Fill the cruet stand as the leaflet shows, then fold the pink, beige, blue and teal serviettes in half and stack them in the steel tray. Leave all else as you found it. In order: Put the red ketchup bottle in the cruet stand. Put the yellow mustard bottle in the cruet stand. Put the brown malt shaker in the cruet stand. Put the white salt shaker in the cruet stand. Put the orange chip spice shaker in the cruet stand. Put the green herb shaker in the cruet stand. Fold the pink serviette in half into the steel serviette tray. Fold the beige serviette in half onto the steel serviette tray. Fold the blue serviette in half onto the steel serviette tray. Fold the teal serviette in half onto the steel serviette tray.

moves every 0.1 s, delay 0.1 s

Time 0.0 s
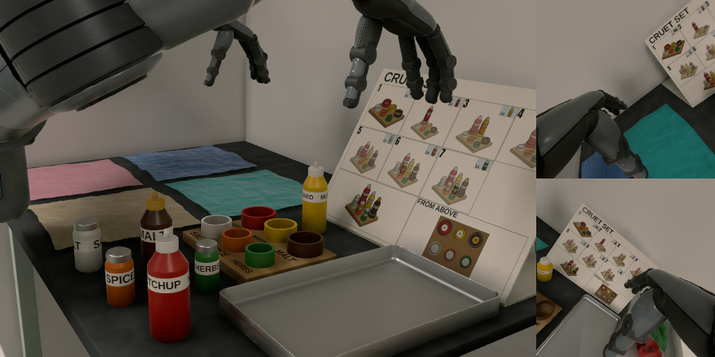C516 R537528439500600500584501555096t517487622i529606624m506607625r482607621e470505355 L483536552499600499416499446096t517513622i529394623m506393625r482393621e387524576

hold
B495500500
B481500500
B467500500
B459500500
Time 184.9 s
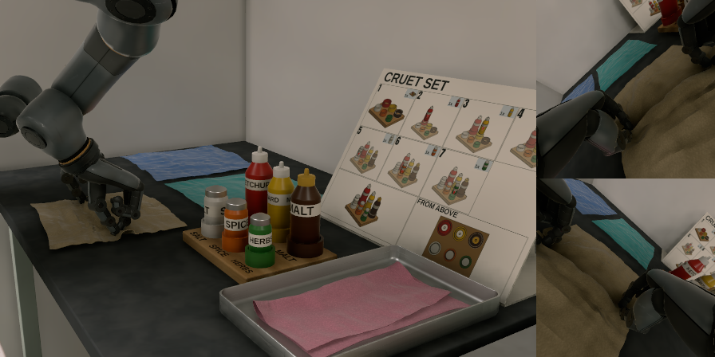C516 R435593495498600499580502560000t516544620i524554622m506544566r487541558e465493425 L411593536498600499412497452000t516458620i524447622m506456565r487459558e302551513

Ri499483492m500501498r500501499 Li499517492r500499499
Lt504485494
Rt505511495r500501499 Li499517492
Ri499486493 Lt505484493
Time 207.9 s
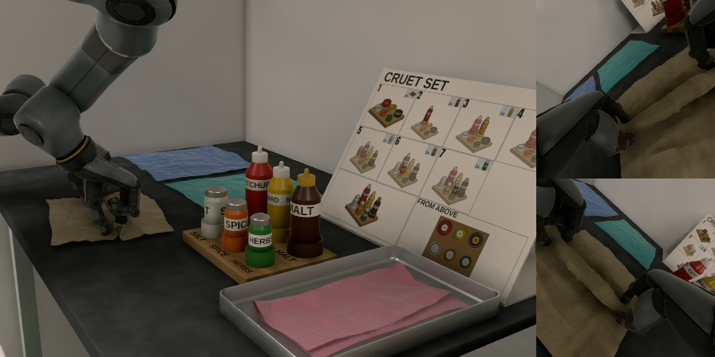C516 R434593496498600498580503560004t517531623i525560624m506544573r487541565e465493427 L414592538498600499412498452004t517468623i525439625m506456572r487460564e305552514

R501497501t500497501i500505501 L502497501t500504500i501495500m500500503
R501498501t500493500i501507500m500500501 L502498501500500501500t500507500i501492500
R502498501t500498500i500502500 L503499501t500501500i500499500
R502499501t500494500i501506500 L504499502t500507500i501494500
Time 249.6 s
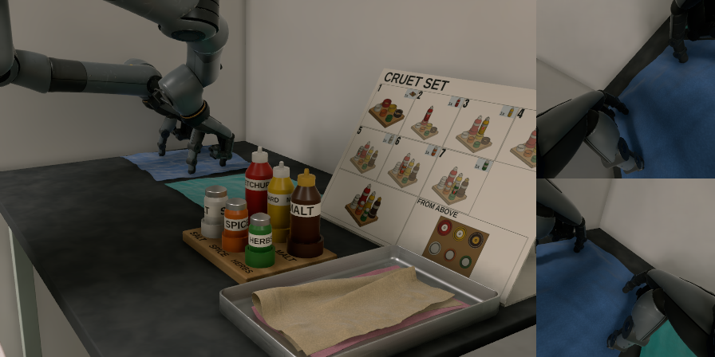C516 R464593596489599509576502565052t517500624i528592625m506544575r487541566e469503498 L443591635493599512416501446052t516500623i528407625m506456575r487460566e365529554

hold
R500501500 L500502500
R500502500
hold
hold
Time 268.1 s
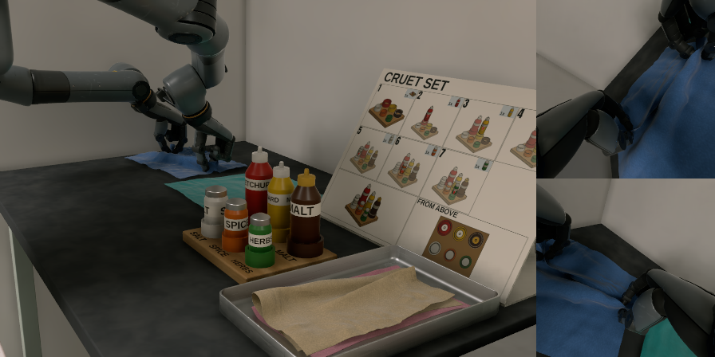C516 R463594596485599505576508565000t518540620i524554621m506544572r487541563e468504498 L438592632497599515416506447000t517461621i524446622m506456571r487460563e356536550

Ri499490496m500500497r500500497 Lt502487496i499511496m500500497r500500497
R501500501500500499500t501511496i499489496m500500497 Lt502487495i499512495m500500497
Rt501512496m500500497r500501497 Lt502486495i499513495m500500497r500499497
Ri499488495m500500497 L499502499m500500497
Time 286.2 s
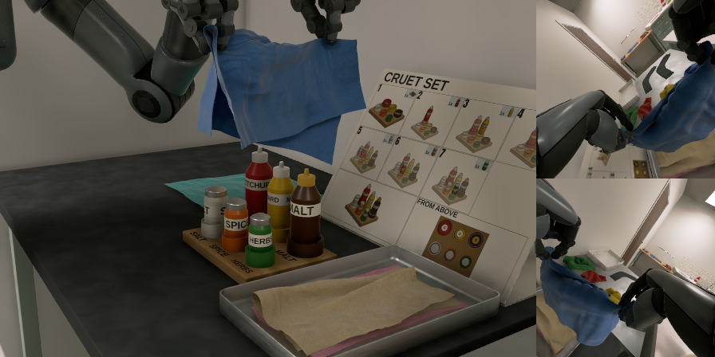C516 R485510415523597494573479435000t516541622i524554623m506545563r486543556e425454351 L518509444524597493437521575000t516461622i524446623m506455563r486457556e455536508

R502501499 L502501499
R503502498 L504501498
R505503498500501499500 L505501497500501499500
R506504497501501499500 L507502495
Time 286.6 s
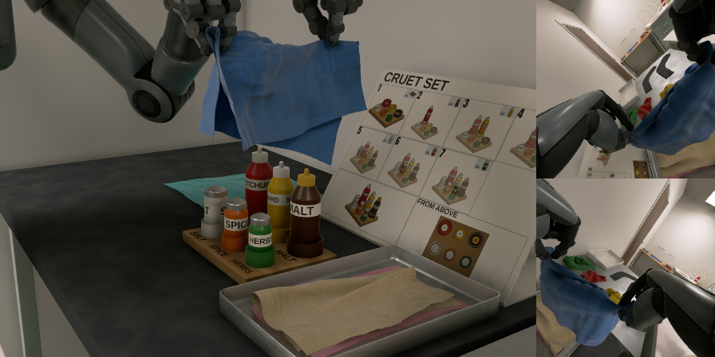C516 R486511414523597494573479435000t516541622i524554623m506545563r486543556e425455351 L520509443524597493437521575000t516461622i524446623m506455563r486457556e455536508

R507504497501501499500 L508503495501501499500
R508505496 L509503494501501499500
R509506495501501499500 L511503494501501498500
R511506494501501499500 L512504493
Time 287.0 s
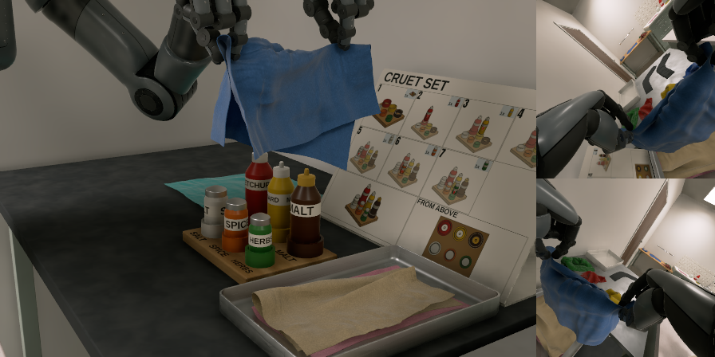C516 R489513413524597495572479434000t516541622i524554623m506545563r486543556e425456350 L523510441525597494439521576000t516461622i524446623m506455563r486457556e457534507

R512507494501502498500 L513504492500501499500
R513509494 L515505491501502498500
R514509493501502498500 L516505490501502498500
R515509492501502498500 L517506490501501498500
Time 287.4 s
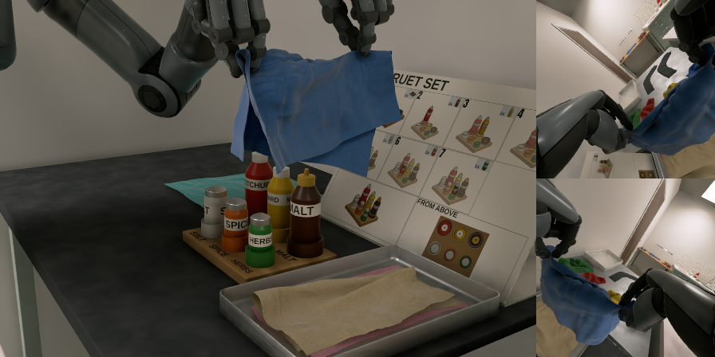C516 R495517410526596496569478431000t516541622i524554623m506545563r486543556e426459350 L530513437527596494441521578000t516461622i524446623m506455563r486457556e459532506

R516510491501502498500 L518506489501502498500
R516510491501502498500 L518506489501502498500
R516510492501502498500 L518505489501502498500
R516510492502502498500 L518506489501502498500
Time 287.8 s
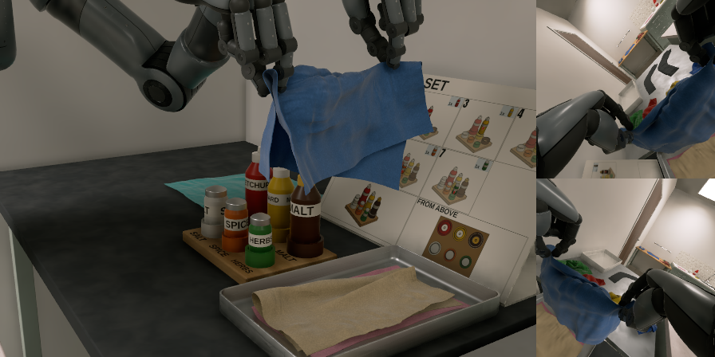C516 R502521406529596497567478429000t516541622i524553623m506545563r486543556e427462350 L537515432529596495443521579000t516461622i524446623m506455563r486457556e462529503

R515510492 L518506489501502497500
R515510492501502498500 L518506489
R516510492501502498500 L518505489500501498500
R516511492501502498500 L518507489501502497500
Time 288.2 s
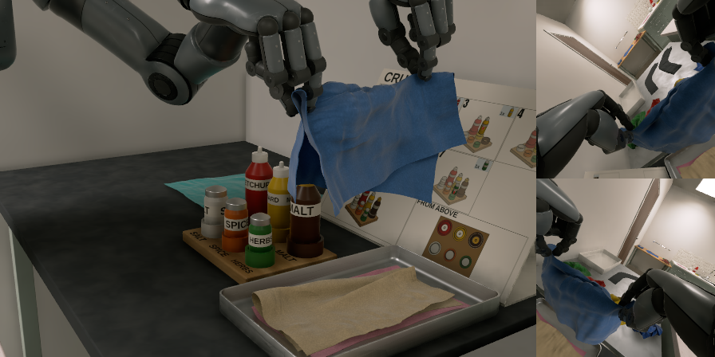C516 R509526403531595498564478427000t516541622i524553623m506545563r486543556e429465351 L546518428532595496445522581000t516461622i524446623m506455563r486457556e464526500

R514512492501502498500 L517508489501502497500
R513512492502502498500 L515509490501502498500t502493498i500506498
R513513492502502498500 L513509491501502498500t501494498i499505498
R511515493 L512511491
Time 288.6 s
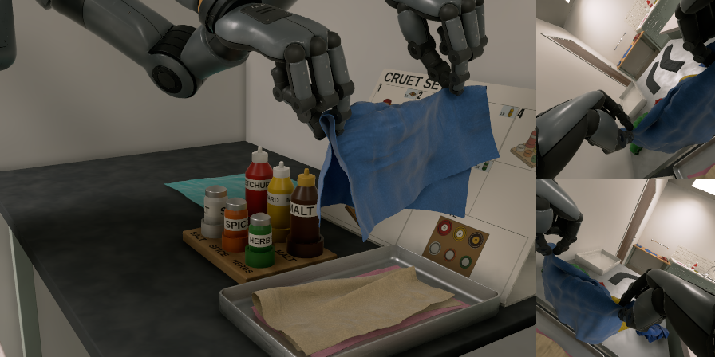C516 R516532399533594499561478424000t516541622i524553623m506545563r486543556e430468352 L554522422535594496449522583000t516461622i524446623m506455563r486457556e466523497

R510517493500500498500 L511512492500500498500
R509518493 L509514493
R508519494501500498500 L508515492500499498500
R507519494 L507515492
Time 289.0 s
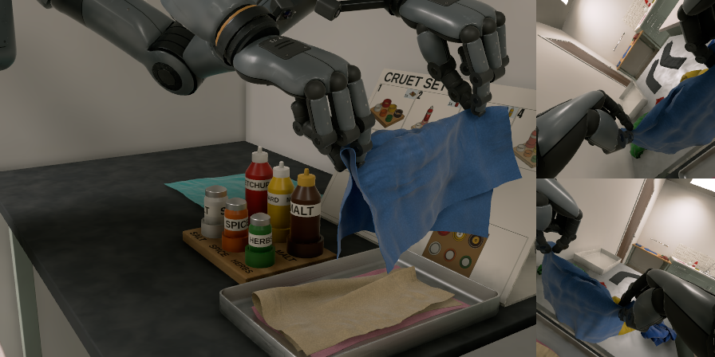C516 R520538397535594499561477424000t516541622i524553623m506545563r486543556e431473352 L558527419536593497449523583000t516461622i524446623m506455563r486457556e466522494

R507520493 L507516493501500498500
R507519494500500498500 L507516494
R507519494 L506515494500500498500
R506517495501500498500 L505514494
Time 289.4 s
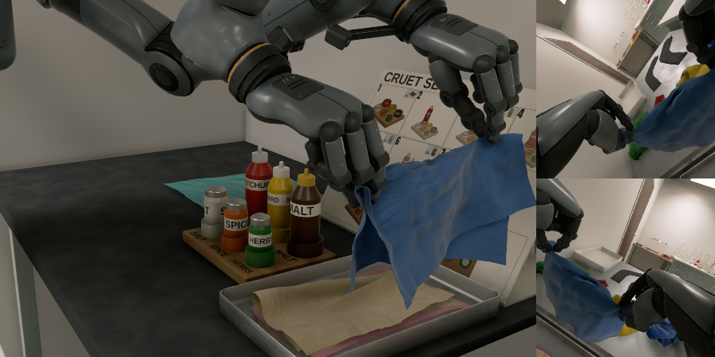C516 R523547394537593500560476424000t516541622i524553623m506545563r486543556e432477353 L561534416539592498449523583000t516461622i524446623m506455563r486457556e466522491

R505516495 L505513495500500499500
R504514495 L504511495
R504512496500500499500 L504510496500500499500
R504511497 L504508497
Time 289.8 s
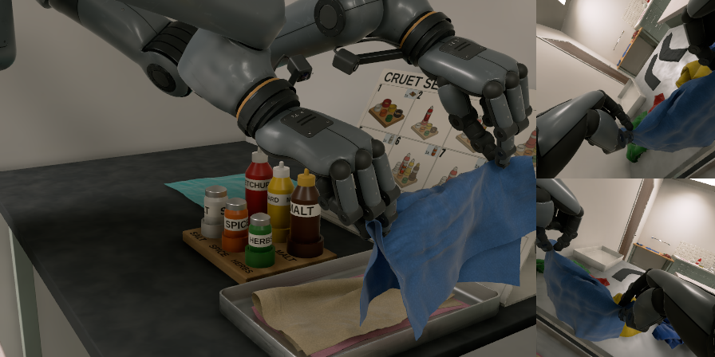C516 R526555392538592501560476423000t516541622i524553623m506545563r486543556e433481354 L564540414540592498449524583000t516461622i524446623m506455563r486457556e466522489

R503509498 L503507497501499499500
R503507498500500499500 L502506497
R502506498 L502505497500500499500
R501505498 L501504498
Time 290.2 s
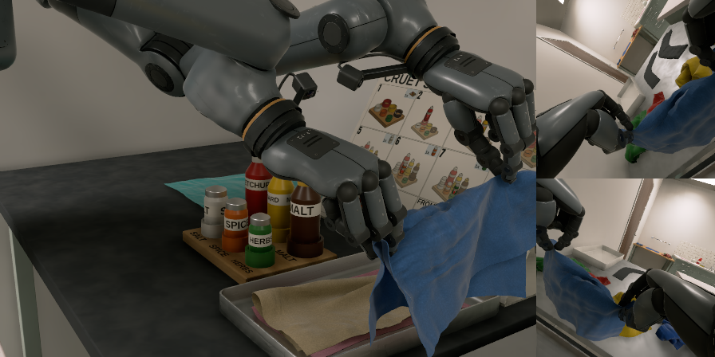C516 R527558391539592501560476423000t516541622i524553623m506545563r486543556e433483354 L565542413541591499449524583000t516461622i524446623m506455563r486457556e466522488

R501504498 L501503499
hold
R500501500 L500501500
R500501500
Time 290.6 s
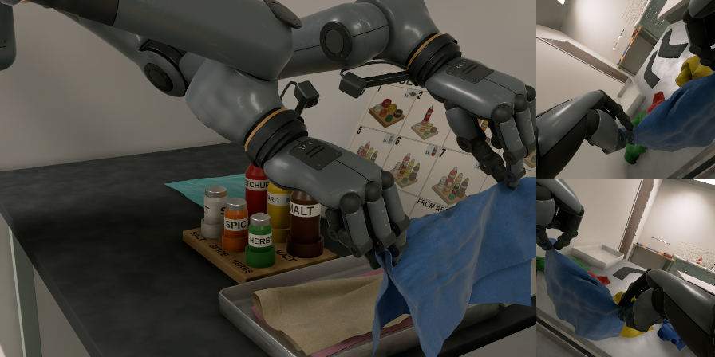C516 R528559390539592501560476423000t516541622i524553623m506545563r486543556e433484355 L566544412541591499449524583000t516461622i524446623m506455563r486457556e465522487

L500500500
hold
hold
hold
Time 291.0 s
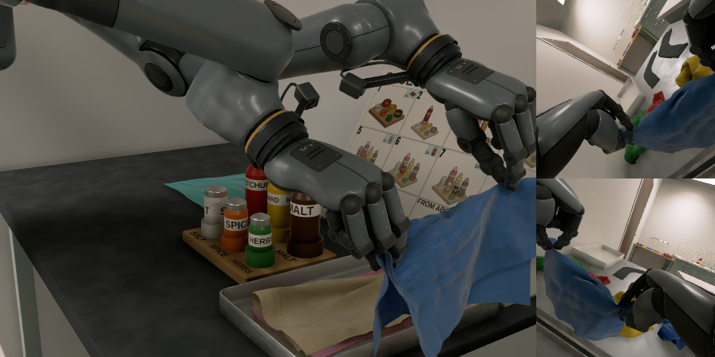C516 R528560390539592501560476423000t516541622i524553623m506545563r486543556e433484355 L566544412541591499449524583000t516461622i524446623m506455563r486457556e465522487

hold
hold
R499499500 L499499500
hold
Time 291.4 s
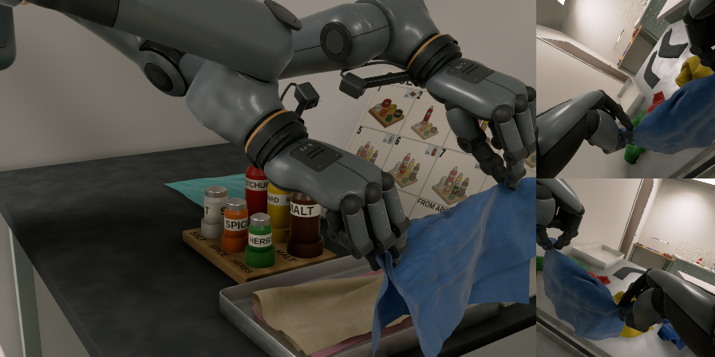C516 R528559390539592501560476424000t516541622i524553623m506545563r486543556e433484355 L565544412541591499449524583000t516461622i524446623m506455563r486457556e465522487

hold
L500500500
hold
R500502500 L500502500
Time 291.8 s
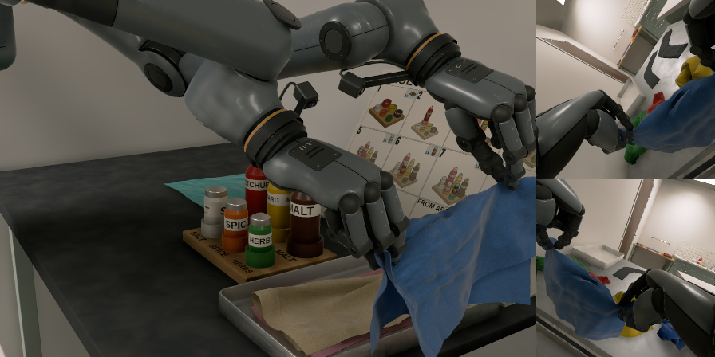C516 R527559390539592501560476423000t516541622i524553623m506545563r486543556e433484354 L565544412541591499449524583000t516461622i524446623m506455563r486457556e465522487

R500505500 L500505500
R500510500 L499510500
R500515500 L499514500
R499517502501500500500 L499517502
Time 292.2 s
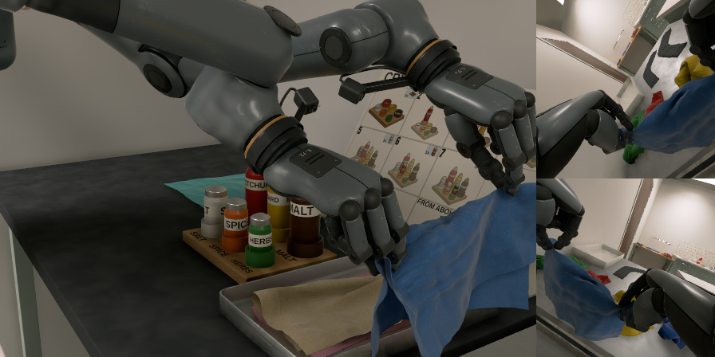C516 R527563390539592501560476424000t516541622i524553623m506545563r486543556e434486355 L565547412541591499449524583000t516461622i524446623m506455563r486457556e465523487

R497517505 L497517505501500500500
R494513510501500500500 L493514510502500501500
R491508515502500501500 L490508516502500501500
R489505517503500502500 L488504519502500502500
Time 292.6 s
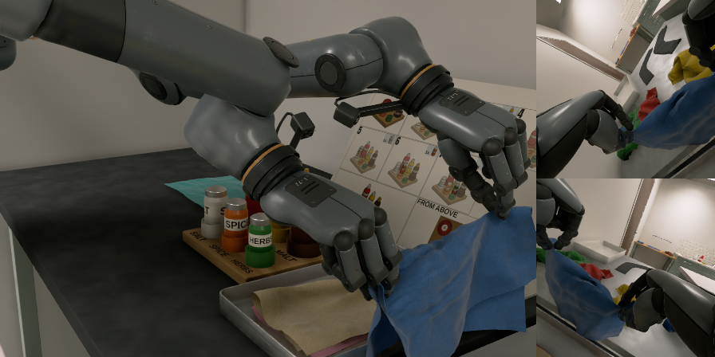C516 R525569394539592503560478423000t516541622i524553623m506545563r486543556e435489357 L563554416541591501449522583000t516461622i524446623m506455563r486457556e462527491

R489503516503500502500 L488503518502500502500
R491503513 L491503515502500501500t501493498i499506498
R493503511501500501500 L493502511502500501500t501494498i499505498
R495502508501500501500 L495501509
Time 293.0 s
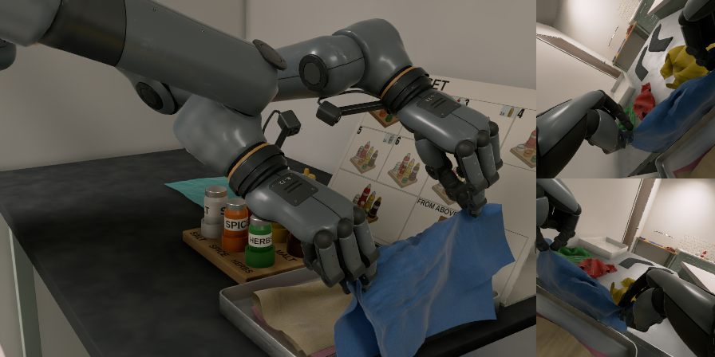C516 R521571400537593506560481422000t516541622i524553623m506545563r486543556e435490358 L559555423539592503449519584000t516461622i524446623m506455563r486457556e460531497

R497501505501500501500 L496501506501500501500
R498500503
hold
hold
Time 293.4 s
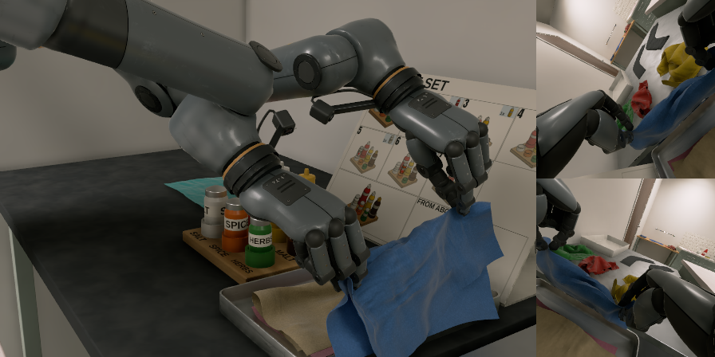C516 R520571402536593507560483422000t516541622i524553623m506545563r486543556e435490358 L557555425538592504448517584000t516461622i524446623m506455563r486457556e459532498

hold
hold
hold
hold
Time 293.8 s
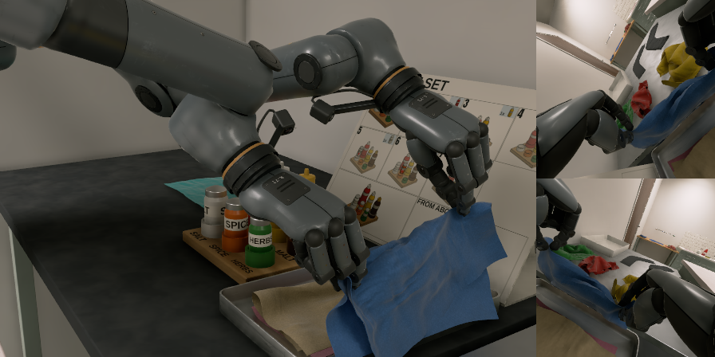C516 R520571402536593507560483422000t516541622i524553623m506545563r486543556e435490358 L557555425538592504448517584000t516461622i524446623m506455563r486457556e459531498

R498501502501500500500 L498501503501500500500
R496503505502500501500 L496502507501500501500
R494505509502500501500 L493504511502500502500
R493505512503500502500 L492505513503500502500
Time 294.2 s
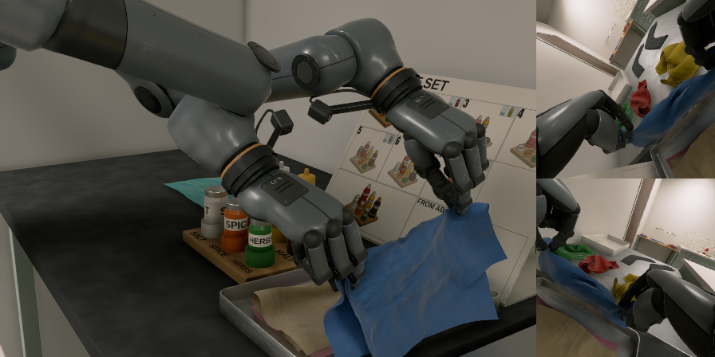C516 R519572403535593509560484422000t516541622i524553623m506545563r486543556e435491359 L556556426537593505448516584000t516461622i524446623m506455563r486457556e459533500

R492506513504500502500 L490507516504500502500
R491507514504500502500 L489507516504500502500
R490508515503500503500 L489508517504500503500
R491508514503500503500 L489508517503500503500
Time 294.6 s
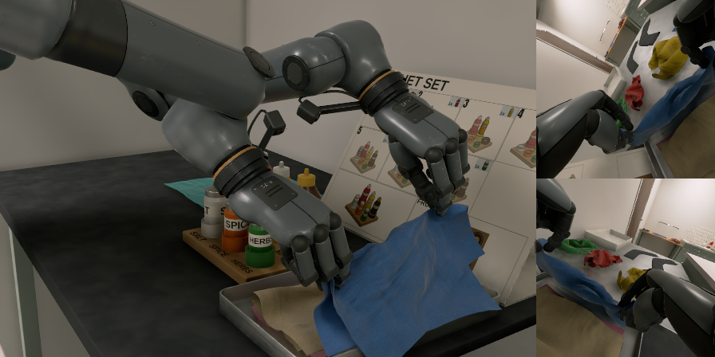C516 R515575409532594513561490421000t516541622i524553623m506545563r486543556e436493360 L552559433534593510448510585000t516461622i524446623m506455563r486457556e456535505

R492509513503500504500 L490509517503500504500
R493509512503500504500 L491509516503500505500
R494507510502500503500 L492508512502500504500
R495505507502500503500 L494507509502500503500
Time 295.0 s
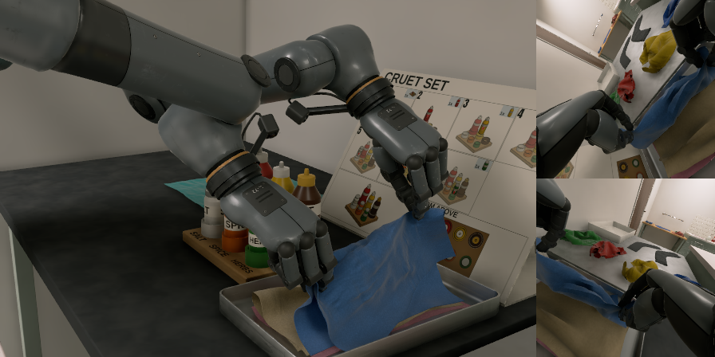C516 R512579415527595517561497421000t516541622i524554623m506545563r486543556e436495362 L547563441529595514448503585000t516461622i524446623m506455563r486457556e454537509

R497503504 L496504507
R498502503501500501500 L498502504501500501500
L499501502
hold
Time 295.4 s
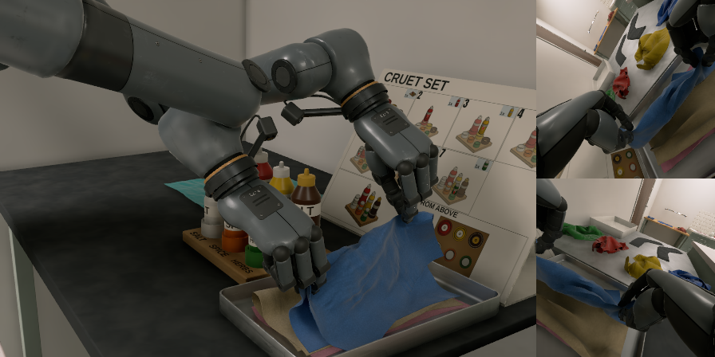C516 R510580417525595519561500421000t516541622i524554623m506545563r486543556e436496362 L546565443527595516448500585000t516461622i524446623m506455563r486457556e453537510

R500500500
hold
L500500499
R500500500499500501500 L502500497499500501500
R500499500499500502500 L504501494499500502500
R501498499498500502500 L507502491499500503500
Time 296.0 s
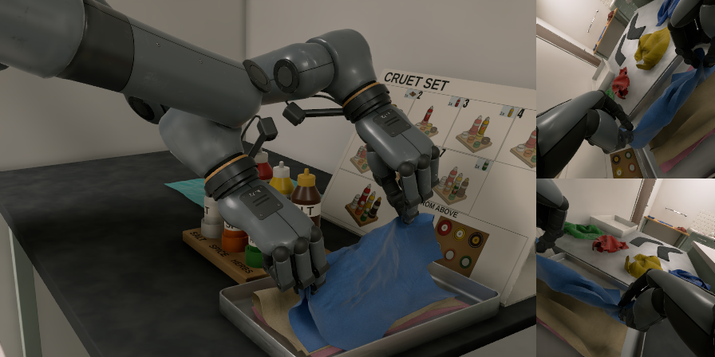C516 R510580417523596518561500421000t516541622i524554623m506545563r486543556e437496363 L546565442525596515448500585000t516461622i524446623m506455563r486457556e454536509

R501498499498500503500 L508503489498500503500
R501498499497500504500 L509503488497500503500
R501497500497500504500 L509505489497500504500
R501498500497500504500 L508507493498500504500
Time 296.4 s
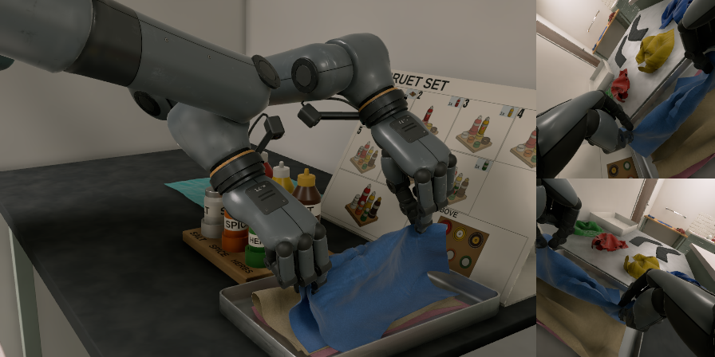C516 R511579416518597514561500421000t516541622i524554623m506545563r486543556e438495365 L550567437520597512448500585000t516461622i524446623m506455563r486457556e458533504

R500499500497500504500 L506510496497500505500
R500500500497500504500 L504510498497500504500
R500500500497500503500 L503507499498500503500
L501504500
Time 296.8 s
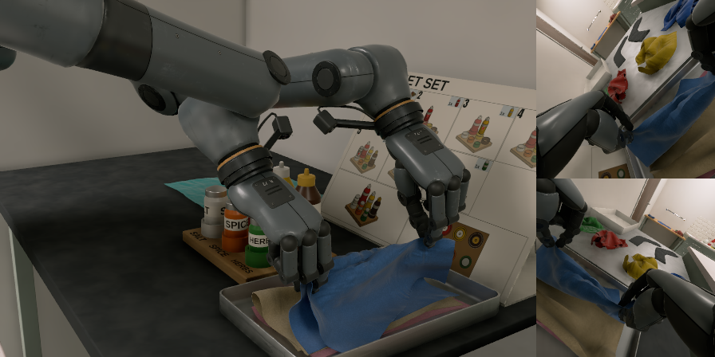C516 R511579416513599510561500421000t516541622i524554623m506545563r486543556e439495367 L552571435514599509448500585000t516461622i524446623m506455563r486457556e460531501

hold
hold
hold
hold
R501497499500500501500 L501499499499500500500
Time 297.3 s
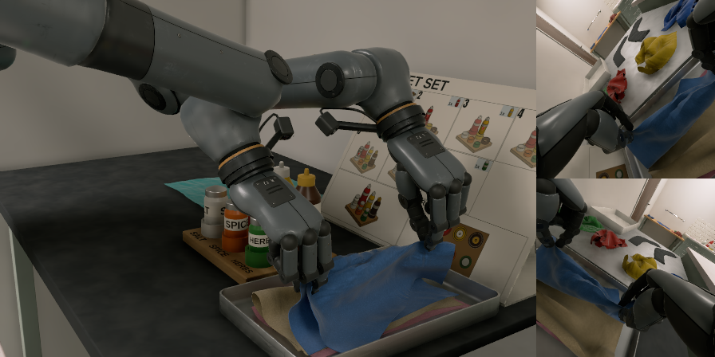C516 R511579416513599509561500421000t516541622i524554623m506545563r486543556e439495367 L552571435513599508448500585000t516461622i524446623m506455563r486457556e460531500

R502493497499500502500 L502498498498500501500
R503490495498500502500 L503497497498500502500
R504488494497500502500 L503496496498500503500
R505487493496501502500 L504497495497500503500
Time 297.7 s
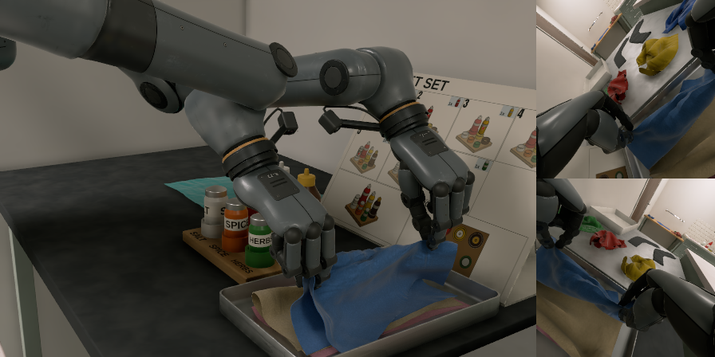C516 R512576415510599507561500421000t516541622i524554623m506545563r486543556e440492367 L553570434511599506448501585000t516461622i524446623m506455563r486457556e461529499

R505487492496500503500 L505497494497500503500
R505488492497500503500 L505498494497500503500
R505490491497500503500 L505499493497500503500
R505491492497500503500 L505500494497500502500
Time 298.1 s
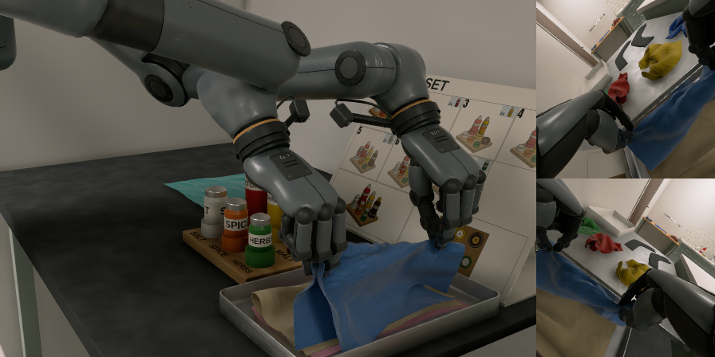C516 R514571411506600502561498421000t516541622i524554623m506545563r486543556e440489368 L555569432507600501448502585000t516461622i524446623m506455563r486457556e464526496

R505492493497500502500 L504499495498500502500
R503495495 L502500497499500502500
R501497497499500501500 L501499497499500501500
hold
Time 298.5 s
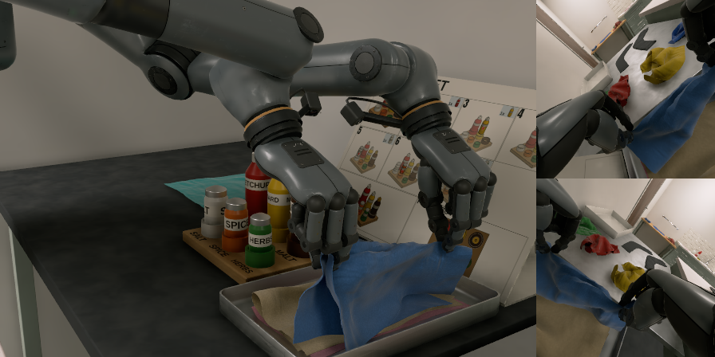C516 R516568408503600498561497421000t516541622i524554623m506545563r486543556e441488368 L556569429503600498448503585000t516461622i524446623m506455563r486457556e465523493

hold
R500500500
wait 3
R501502500 L501501501
R503505499 L502502501
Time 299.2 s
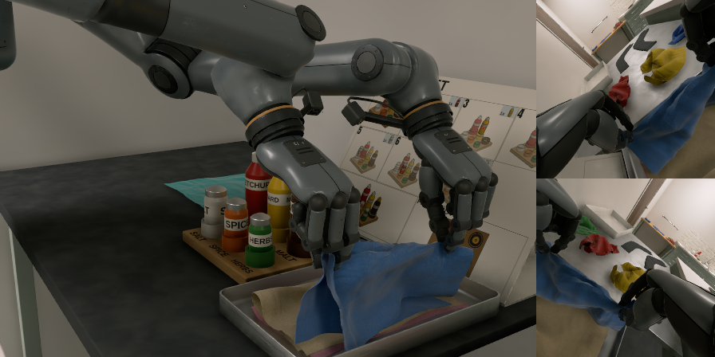C516 R516568408503600498561497421000t516541622i524554623m506545563r486543556e441488368 L557569429504600498448503585000t516461622i524446623m506455563r486457556e466523493

R504508499 L502503501
R504510499501500501500 L502504502501500501500
R503510501502500501500 L501505503502500501500
R500509503502500501500 L499505505502500501500
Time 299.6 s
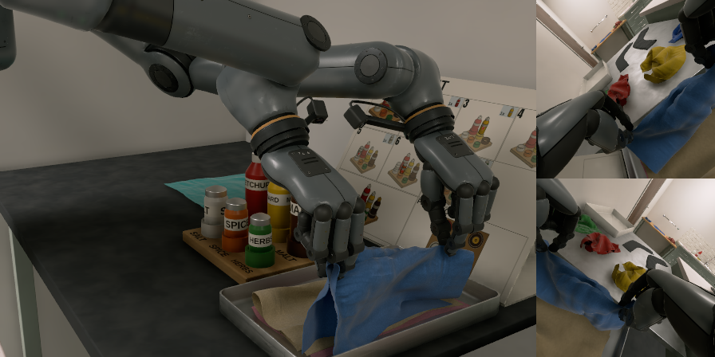C516 R517572408502600499561498421000t516541622i524554623m506545563r486543556e441490370 L557571430503600499448502585000t516461622i524446623m506455563r486457556e466522492

R496508507502500501500 L497506506502500501500
R494507509502500501500 L495506508502500501500
R494505508502500501500 L495505507502500501500
R495504506502500501500 L496505506502500501500
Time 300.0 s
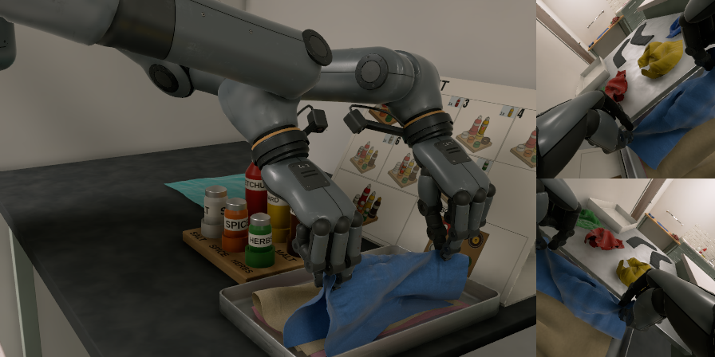C516 R516575411500600502561501421000t516541622i524554623m506545563r486543556e441492371 L556573433501600502448499585000t516461622i524446623m506455563r486457556e465524494

R497503504 L497504504501500501500
R498502503 L498502502
hold
L500500501
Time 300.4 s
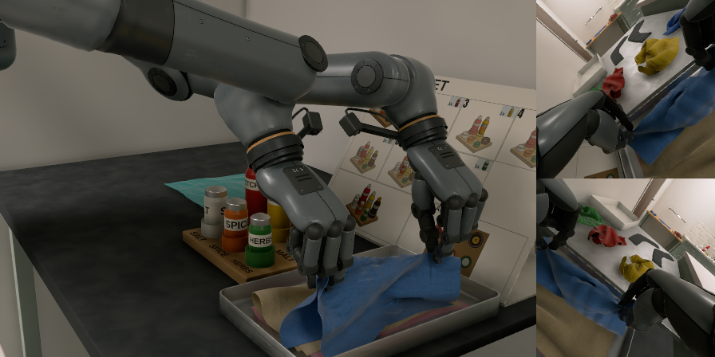C516 R514576412500600504561503421000t516541622i524554623m506545563r486543556e441493371 L555575434500600503448497585000t516461622i524446623m506455563r486457556e465524495

R500500500
hold
L500499499
L500497499499500499500
L500494498497500498500
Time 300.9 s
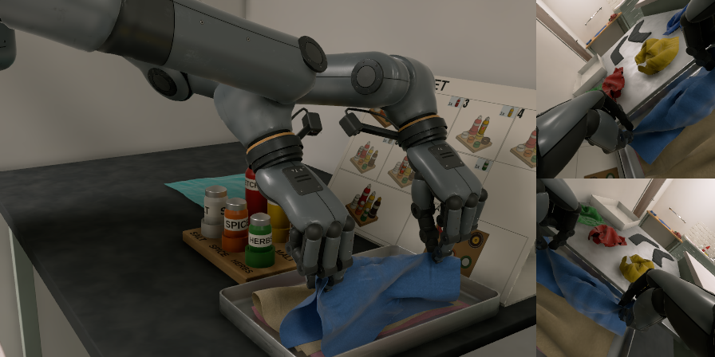C516 R514576412500600504561503421000t516541622i524554623m506545563r486543556e441493371 L555574434501600503448498585000t516461622i524446623m506455563r486457556e465525495

R500499500501500500500 L501490496495500496500
R500499500501500499500 L502488494493500494500
R500499500 L502489493493500494500
R500499500501501499500 L503492491494500495500
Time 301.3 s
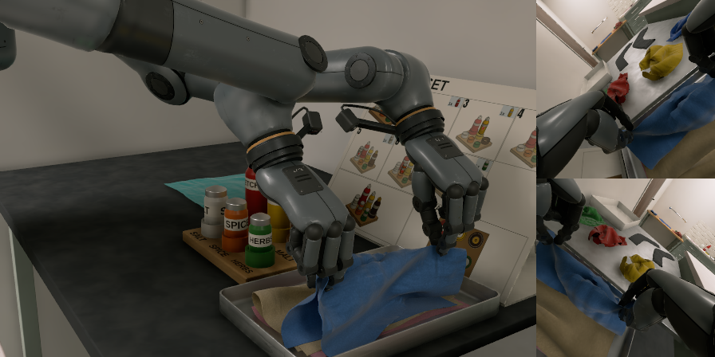C516 R515576413501600505561503421000t516541622i524554623m506545563r486543556e441493371 L556570432508599494448509585000t516461622i524446623m506455563r486457556e463528497

R501499500 L504494489494500495500
R501499500501500499500 L504496488494500495500
L504497489496500496500
R500499500 L503498492497500497500
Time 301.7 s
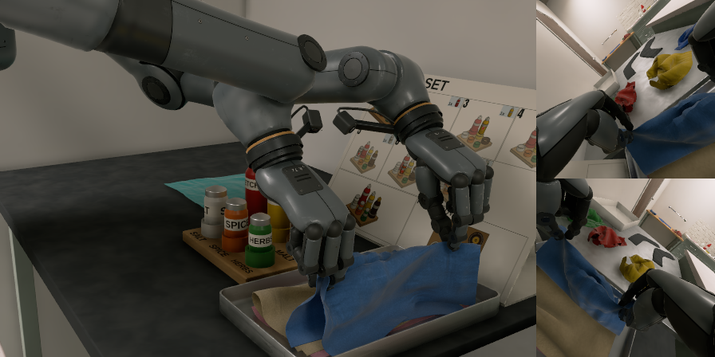C516 R515576413502600506561504421000t516541622i524554623m506545563r486543556e441493370 L558568427514598487449519584000t516461622i524446623m506455563r486457556e462528496

L502498494497500498500
L501499497
hold
L500500499
